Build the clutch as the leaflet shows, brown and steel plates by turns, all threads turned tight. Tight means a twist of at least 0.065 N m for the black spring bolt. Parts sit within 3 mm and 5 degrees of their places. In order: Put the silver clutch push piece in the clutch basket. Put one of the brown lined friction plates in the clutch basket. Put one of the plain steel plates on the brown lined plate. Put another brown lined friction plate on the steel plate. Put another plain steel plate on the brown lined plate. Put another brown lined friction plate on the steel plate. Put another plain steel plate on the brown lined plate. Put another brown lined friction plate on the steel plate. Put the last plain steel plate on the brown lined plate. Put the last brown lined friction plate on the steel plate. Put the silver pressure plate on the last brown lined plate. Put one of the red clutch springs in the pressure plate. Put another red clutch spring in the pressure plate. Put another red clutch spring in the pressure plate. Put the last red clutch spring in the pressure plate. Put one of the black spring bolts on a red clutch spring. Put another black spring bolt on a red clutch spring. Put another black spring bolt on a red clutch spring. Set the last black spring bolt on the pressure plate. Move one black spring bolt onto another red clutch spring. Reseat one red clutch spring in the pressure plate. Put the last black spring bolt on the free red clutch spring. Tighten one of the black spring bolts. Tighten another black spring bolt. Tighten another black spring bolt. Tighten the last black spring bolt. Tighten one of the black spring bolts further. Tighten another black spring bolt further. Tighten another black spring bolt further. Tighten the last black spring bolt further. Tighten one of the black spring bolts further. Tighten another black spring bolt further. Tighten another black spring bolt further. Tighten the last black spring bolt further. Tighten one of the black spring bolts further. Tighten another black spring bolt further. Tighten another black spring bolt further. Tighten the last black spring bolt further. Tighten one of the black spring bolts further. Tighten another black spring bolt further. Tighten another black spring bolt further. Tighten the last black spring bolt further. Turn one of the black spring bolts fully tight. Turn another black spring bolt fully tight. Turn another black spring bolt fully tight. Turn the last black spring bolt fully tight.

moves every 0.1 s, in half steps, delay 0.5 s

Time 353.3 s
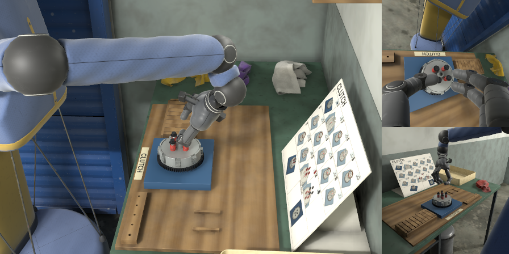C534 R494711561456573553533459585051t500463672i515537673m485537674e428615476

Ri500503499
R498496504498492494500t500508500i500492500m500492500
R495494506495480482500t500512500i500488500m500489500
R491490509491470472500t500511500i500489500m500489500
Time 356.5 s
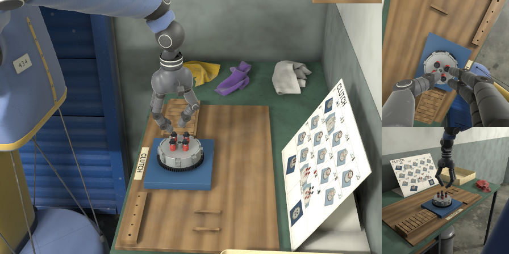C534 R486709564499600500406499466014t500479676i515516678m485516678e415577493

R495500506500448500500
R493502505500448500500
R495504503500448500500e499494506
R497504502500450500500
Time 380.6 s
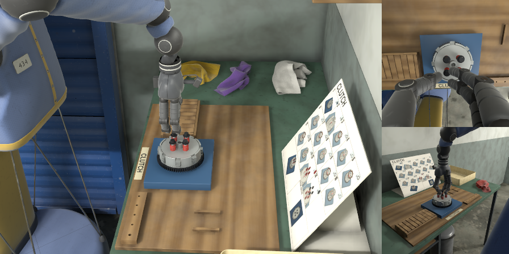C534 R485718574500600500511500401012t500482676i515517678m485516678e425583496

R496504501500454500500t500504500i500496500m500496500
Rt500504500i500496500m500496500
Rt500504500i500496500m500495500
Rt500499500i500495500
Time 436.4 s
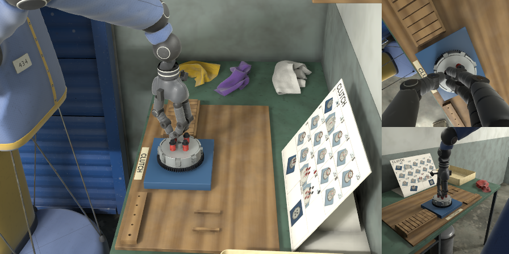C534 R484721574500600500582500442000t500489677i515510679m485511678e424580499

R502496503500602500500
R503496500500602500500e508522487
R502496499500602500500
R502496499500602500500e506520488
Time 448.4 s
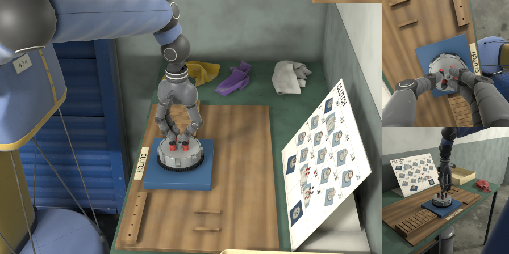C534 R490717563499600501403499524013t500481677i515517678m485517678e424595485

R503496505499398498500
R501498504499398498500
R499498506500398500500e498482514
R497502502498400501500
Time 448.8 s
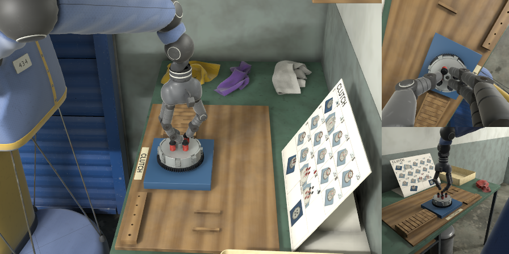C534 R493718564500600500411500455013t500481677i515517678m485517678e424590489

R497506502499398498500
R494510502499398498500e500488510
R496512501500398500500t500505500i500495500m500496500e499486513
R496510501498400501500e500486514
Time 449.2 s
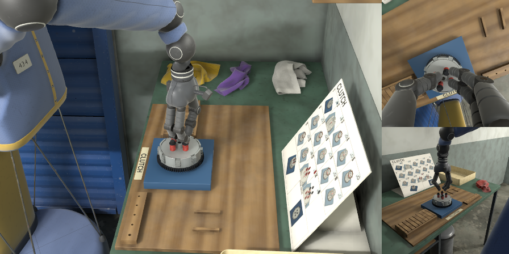C534 R494717564500600500465500407013t500481677i515517678m485517678e424586492

R496510501500400500500t500505500m500495500e499490513
R496506501500430500500t500505500i500495500m500495500
R497500502500468500500t500505500i500495500m500495500
Rt500500499i500495500m500495500
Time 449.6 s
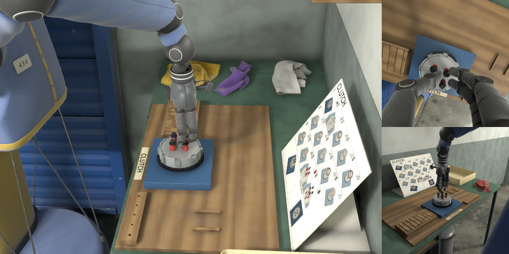C534 R493719564500600500536500407013t500482677i515517678m485517678e423582495

Rt500502499i500499499m500499499
R498498501500504500500t500506497i500496498m500496498
R500498503500534500500t500511496i500494497m500494497
R501496504500572500500t500508497i500495498m500495498
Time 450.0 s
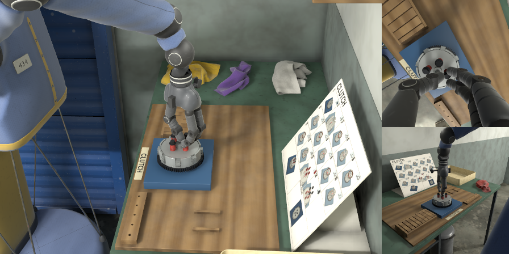C534 R492722564500600500581500442001t500488677i515511678m485511678e423580498

R502496503500596500500t500509496i500495497m500494497e507524483
R501496502500602500500t500509496i500494497m500493497
R501496502499604498500t500510496i500493497m500492497
R501496502500602500500t500510495e507524483
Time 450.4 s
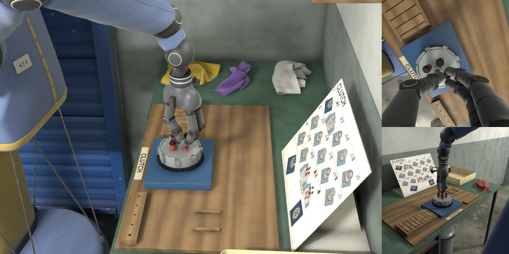C534 R492722564500600500580500440000t500489676i515509678m485510678e423581497

R503496500500604500500
R502496499500604500500
R502496499500602500500e505526482
R500496500500602500500
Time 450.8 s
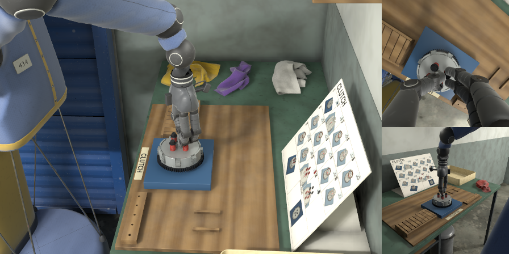C534 R493722564500600500525500403000t500490676i515508677m485510678e425586494

R499496498500604500500
R499496498500602500500e505524482
R499496498500602500500
R499496498500602500500
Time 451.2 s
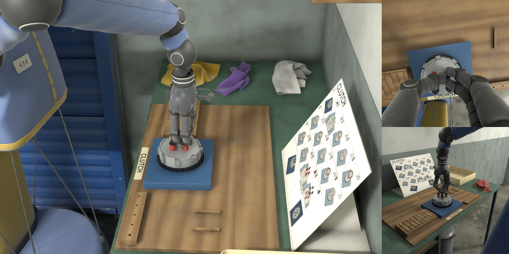C534 R494722564500600500454500411000t500490676i515508677m485509678e426590491

R496496498500602500500e501524484
R496496498500602500500
R496496498500600500500e501520487
R494496499500600500500
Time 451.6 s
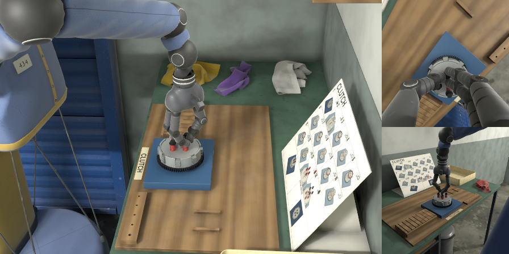C534 R494722563499600500406500465000t500489676i515508677m485509678e427595487

R494496499500602500500
R496496501500602500500e502522486
R494496502500602500500
R494496502500602500500e502518489
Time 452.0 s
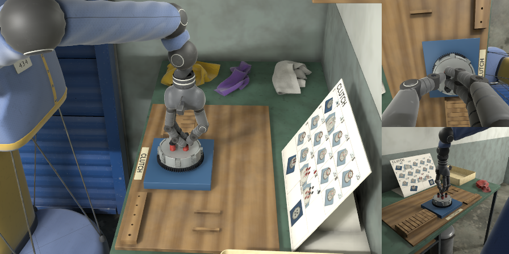C534 R494722563500600500407499537000t500490676i515508677m485509678e427600484

R494496502500600500500
R495496503500598500500e501518492
R495496503500598500500
R496496505500598500500e504518492
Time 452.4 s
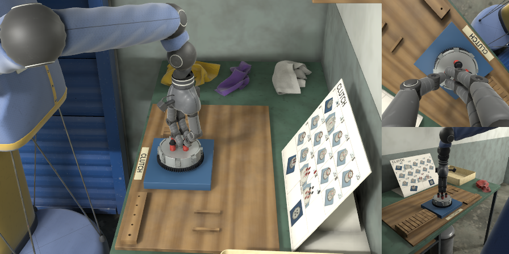C534 R494722562500600501456500590000t500490675i515508677m485510678e427604482

R496496505500596500500
R496496505500596500500e503516493
R498496504500600500500t500510496
R499496506500598500500t500507497i500495498m500494497e504516495
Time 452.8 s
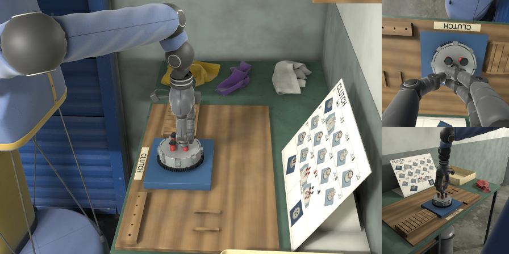C534 R493722562500600500526500597000t500490675i515508678m485510678e427607480

R499496506502598499500t500500499i500502499m500500498
R501494504502574499500t500493501i500507501m500505500
R500488500500506500500t500492501i500509501m500506500e498500497
R499482498498440501500t500492501i500509501m500506500e492480503
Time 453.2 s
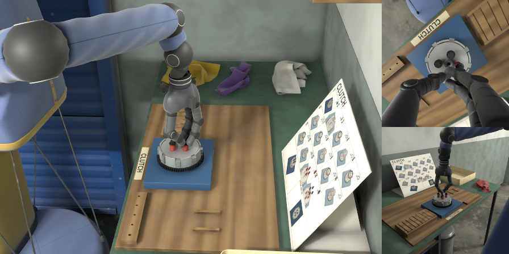C534 R492722563500600500582500557000t500491675i515508678m485510678e429610479

R500482500500406500500i500505500e490476502
R500484500500400500500t500499500i500501500m500501500e491482501
R502484499499402498500e492484503
R501490502499402498500e493486505
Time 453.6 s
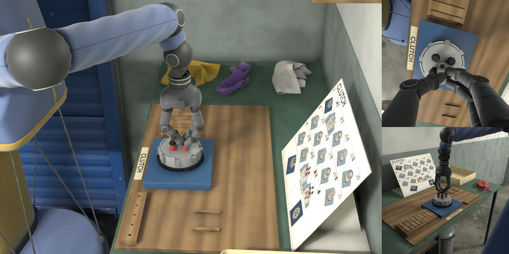C534 R492722563500600500600500503002t500487676i515511678m485512678e429612478

R501494502498402501500e496486505
R501494504498400501500
R503494508500400500500e501488509
R502498510499398498500e501484512
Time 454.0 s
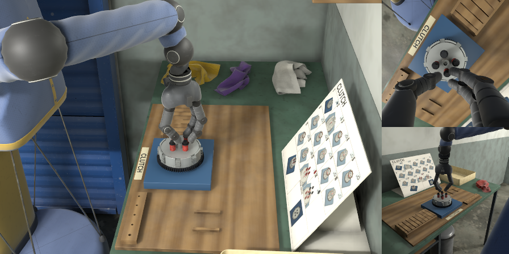C534 R492719563500600500578500563013t500481676i515517678m485517678e427607479

R504498512499398498500e503484515
R502496513497398500500e506486515
R503496515500398500500e504484517
R503496518500398500500
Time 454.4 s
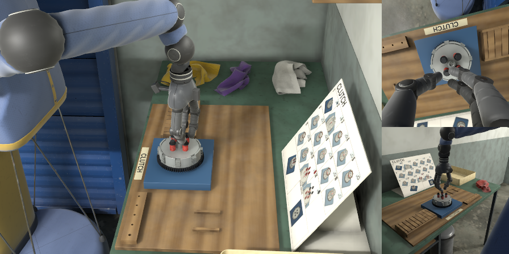C534 R493718563500600500518500598012t500482676i515517678m485516678e427604481

R501498519500396500500
R501496519499398498500e507484520
R501496519499398498500e505480521
R499496520499394498500e504478524
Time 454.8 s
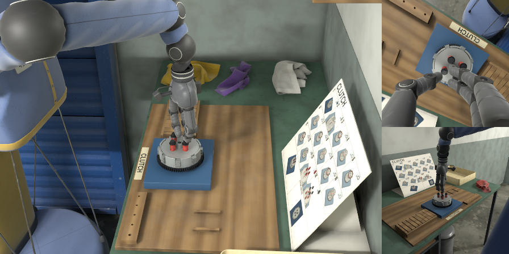C534 R494718565500600500448500585012t500482676i515517678m485516678e427599485

R498498518498394501500e505482521
R499496516500396500500e504484519
R499498516500398500500e501480519
R498498514500398500500e500480517
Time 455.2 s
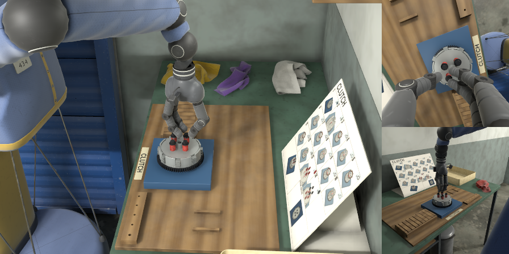C534 R495717568500600500404500528012t500482676i515517678m485516678e428595489

R496496512500398500500e500482517
R495496511499398498500e496482515
R496500508499398498500e496482515
R495504503500398500500e498484514
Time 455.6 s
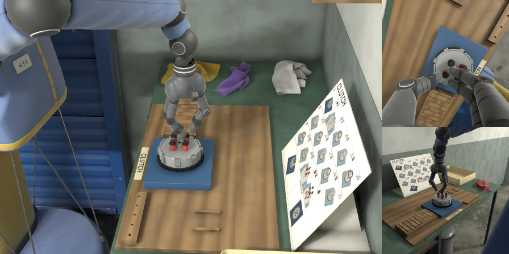C534 R495717571499600500411500455012t500482676i515517678m485516678e429590494

R497504502500400500500
R494510502500398500500
R494512502500398500500t500504500i500495500m500495500e500488514
R496512501499398498500
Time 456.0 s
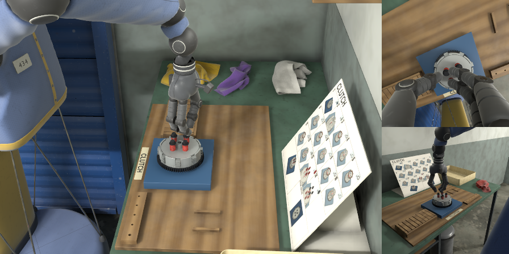C534 R494718573500600500464500407012t500482676i515517678m485516678e428585498

R496508501499402498500t500504500i500495500
R496506501500430500500t500504500i500495500m500495500
R498500501500470500500t500504500i500495500m500495500
Rt500504500i500495500m500495500
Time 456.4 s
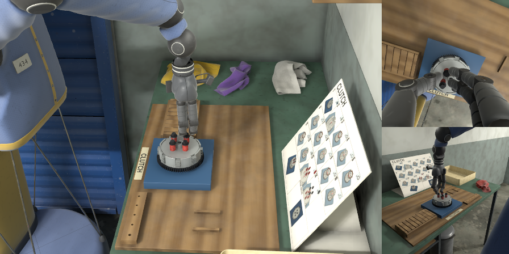C534 R493720573500600500536500407012t500482676i515516678m485516678e428582501

Rt500501499i500499499m500499499
R498498504500504500500t500504498i500497498m500497498
R498498504500534500500t500508496i500494497m500494497
R501496504500572500500e509518491
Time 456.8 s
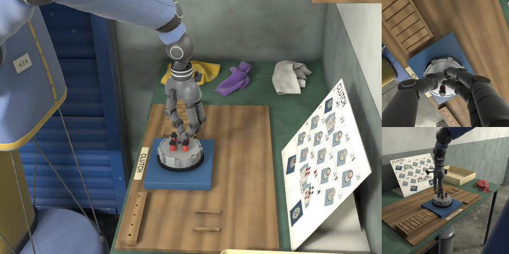C534 R493722573500600500581500442001t500487676i515510678m485511678e427580503

R501496504500596500500
R501496504500602500500t500508497i500493497m500494497
R502496503500602500500t500509496i500492496m500493497e509526484
R502496503500602500500
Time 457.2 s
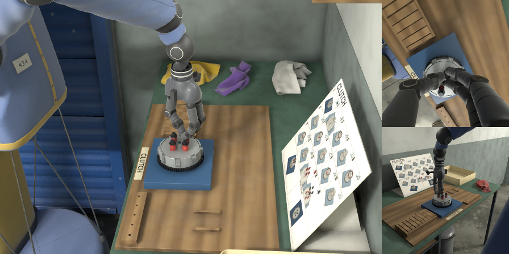C534 R493722573500600500576500435000t500489676i515509678m485509678e428580502

R501496502500602500500m500493497e509526484
R501496502500602500500t500510496m500492497
R502496499500602500500e506526481
R502496499502602499500
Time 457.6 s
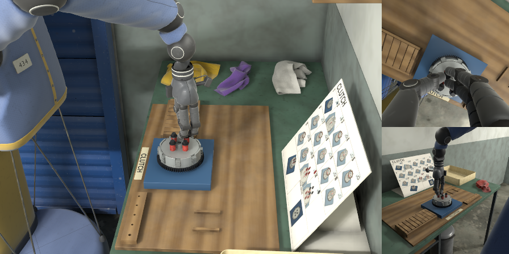C534 R494722573500600500516500401000t500489676i515508678m485508678e429585500

R500496500502602499500e503526481
R499496498500604500500
R499496498500602500500
R499496498500602500500e505524482
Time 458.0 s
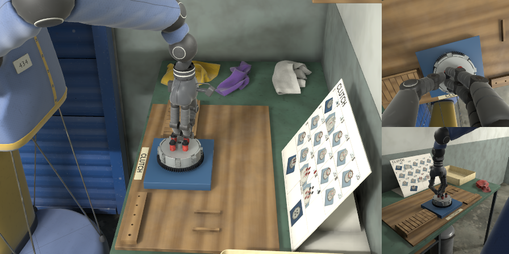C534 R495722573499600500446500416000t500489676i515508678m485508678e431590497

R498496497500602500500
R496496498500604500500e504524485
R496496498500602500500
R494496499500602500500e502522486
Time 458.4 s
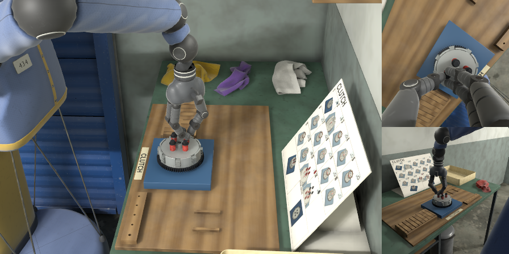C534 R495722573500600500403500474000t500489676i515509678m485508678e432595493

R494496499500600500500
R493496500500602500500e502522486
R493496500501602502500
R494496502501602502500e502520489
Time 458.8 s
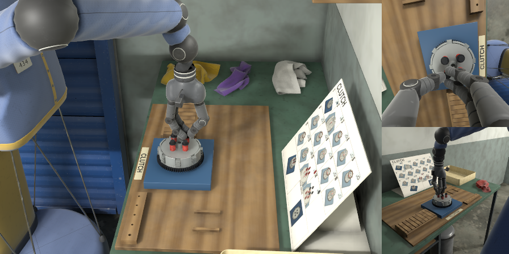C534 R495722572500600500411500546000t500489676i515508678m485508678e432600490

R492496503500600500500
R492496503500600500500
R493496505500596500500e504518492
R493496505500598500500e505518494
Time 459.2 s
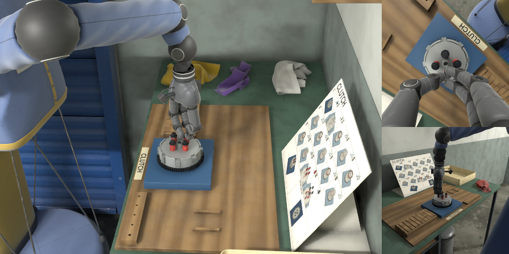C534 R494722571500600501465500593000t500489676i515508678m485508678e433604487

R495496506500598500500e505516494
R495496506501598502500e505518494
R495496506501598502500i500491496m500492496e505520494
R497496507500598500500t500507497i500493497m500494497e505520494
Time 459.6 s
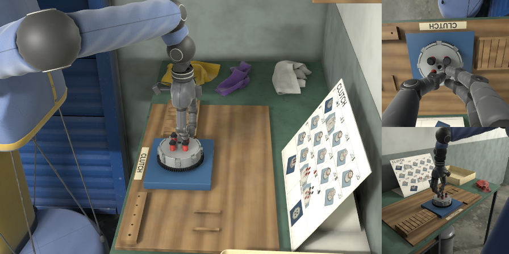C534 R494722571501600500534500594000t500490676i515509678m485508678e433607485

R497496507500598500500t500500499i500500499m500501499
R497494507500574500500t500494501i500506500m500507500
R500488503500504500500t500492501i500507500m500508500e496498498
R500482500500438500500t500492501i500508500m500508500e490480500
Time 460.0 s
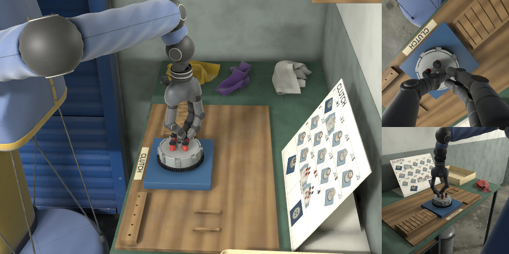C534 R493722572500600500587500549000t500490676i515509678m485508678e434610485

R500482500500408500500i500505500m500504500e488478501
R500484500500402500500t500499500i500502500m500501500e490482500
R502486499500402500500e490484500
R500488500500400500500i500499500e491484501
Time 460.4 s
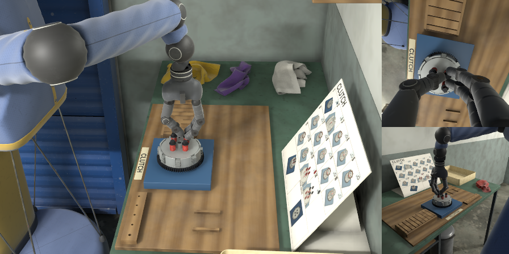C534 R493721572500600500600500509005t500486676i515513678m485513678e435612484

R497494500499402498500e492486503
R496494501499402498500
R496496501497398500500
R495498503498398501500e496486505
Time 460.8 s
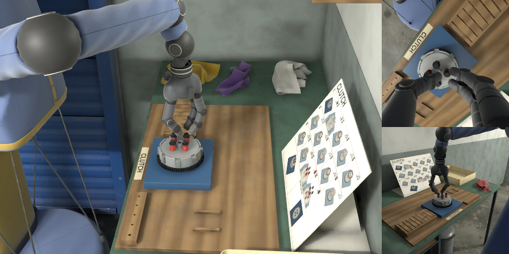C534 R493718572500600500572500569013t500482677i515518678m485517678e433607485

R493498505498398501500
R493496505500398500500e493482505
R491498504500396500500e492484503
R489496505499398498500e493484505
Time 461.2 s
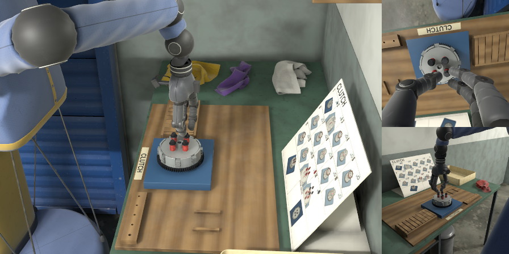C534 R493718571500600500509500600012t500482677i515517678m485517678e431604486

R487496506499398498500e492484506
R489496508500398500500e495486506
R487498506498400501500e495486506
R487496506500400500500e493486505
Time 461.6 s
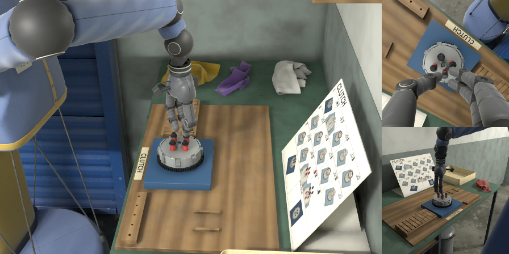C534 R492718572500600501440499580012t500482677i515517678m485517678e430600487

R486498508500398500500e492482506
R487496506499398498500e493482507
R487496506499398498500e493484507
R489496505500398500500e493486507
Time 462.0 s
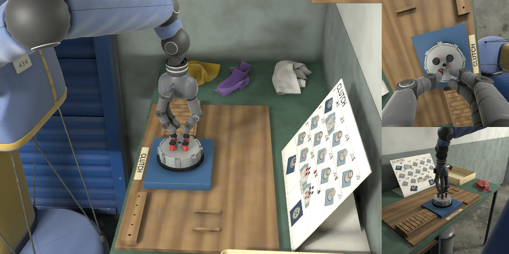C534 R489717573500600500402500519012t500482677i515517678m485517678e429596489

R489498505498398501500e495486506
R490498507500398500500e494484509
R492500506500396500500e495486506
R492502503500396500500e496488508
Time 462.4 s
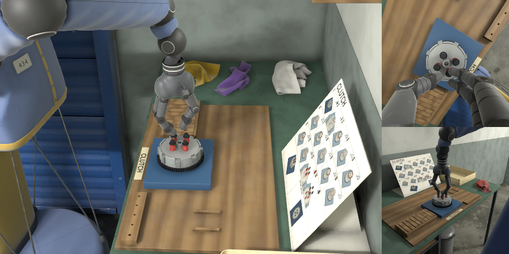C534 R487717574500600500414500448012t500482677i515517678m485517678e427591491

R494506502499400498500e499490508
R494510502499398498500
R497510502500400500500t500505500i500496500m500496500
R496512501498400501500e500492510
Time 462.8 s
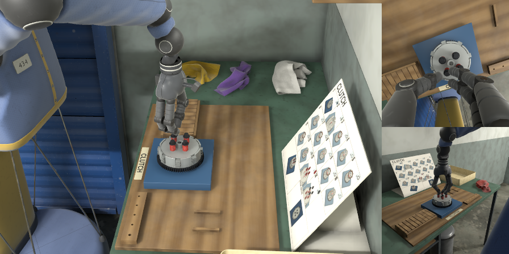C534 R485718574500600500471500404012t500482677i515517678m485517678e426587493

R496510501498400501500t500505500i500495500m500495500e498486511
R496506501499426498500t500505500i500495500m500495500e497490507
R498500501500466500500t500505500i500495500m500495500
R498498501500492500500t500500499i500495500m500495500
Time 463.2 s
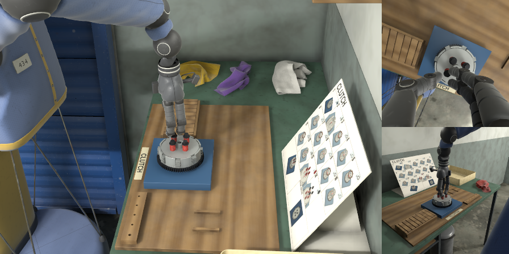C534 R484720574500600500543500410011t500483677i515516678m485516678e426585495

Rt500502499i500499500m500499500
Rt500506497i500497498m500496498
R498498504500530500500t500510496i500495497m500494497
R501498504500570500500m500495497
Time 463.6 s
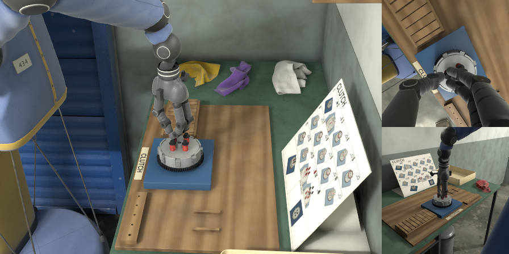C534 R484722574500600500581500442000t500488677i515511678m485511678e425582497

R502496503500594500500t500509496m500494497e507522485
R501496502502602499500t500510496i500494497m500493497
R501496502500604500500t500511495i500494497m500492496e506522484
R501496502500604500500t500512495i500493497m500491496
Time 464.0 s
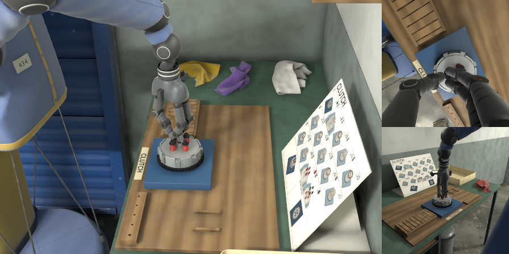C534 R484722574500600500577500436000t500489676i515509678m485510678e425583497

R501496502500602500500e506520488
R500496500500602500500t500511495
R499496498500602500500e505522487
R499496498500602500500
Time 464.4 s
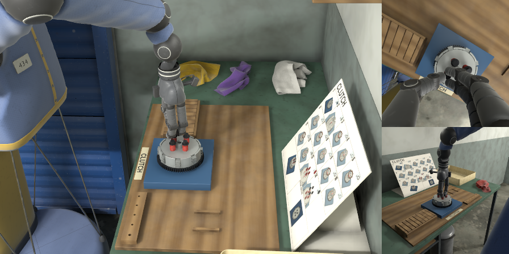C534 R485722574500600500518500402000t500490676i515508677m485510678e427587494

R499496498500602500500e504522485
R499496498501602502500
R497496500501602502500e502520486
R496498498500602500500
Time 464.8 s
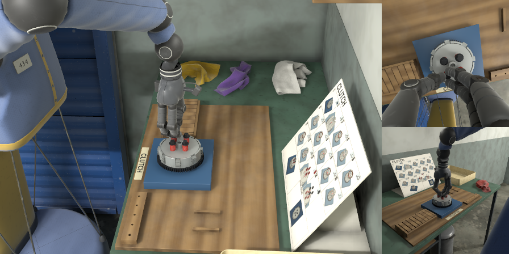C534 R486722574500600500447500415000t500490676i515507677m485510678e428591492

R494498499500604500500e502520486
R494498499500602500500
R494498499500602500500
R493498500500602500500e502522486
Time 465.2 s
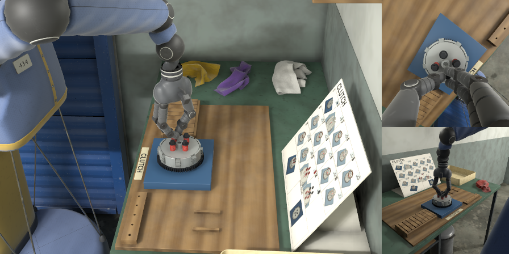C534 R486722573500600500404500472000t500490676i515506676m485510678e429595489

R493498500501602502500
R494496502501600502500e501518487
R492496503500600500500
R492498503500598500500e500516490
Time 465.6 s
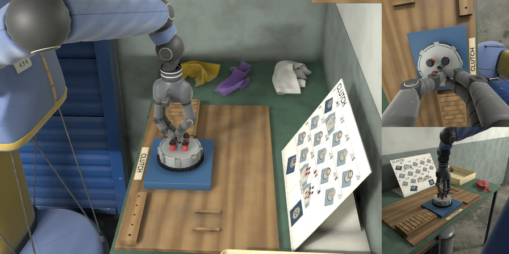C534 R486722572500600500410500543000t500490676i515504675m485510678e429599487

R493498505502598499500e499516488
R493496505500596500500
R495496506500598500500
R495498506501598502500e503520491
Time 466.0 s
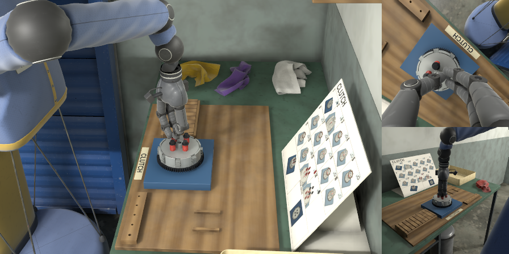C534 R485722572500600500462500592000t500490676i515503675m485510678e430602485

R496498508502600499500e501516492
R496496508502598499500e503516493
R499496508500598500500e504518492
R499498508501596502500t500509497i500499500m500493497
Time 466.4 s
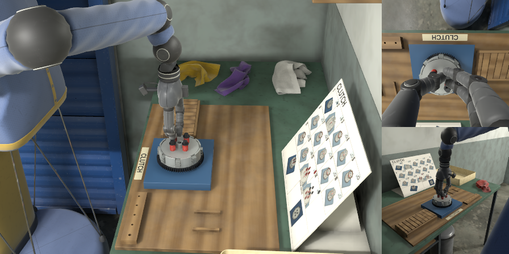C534 R484722572500600500530500595000t500491676i515503675m485510678e430606483

R499496508500596500500t500502498i500505501m500498498e505518494
R500496507502584499500t500494500i500511502m500504499
R501490504502522499500t500491501i500513503m500506500e495498496
R503484500500450500500t500491502i500514504m500506501
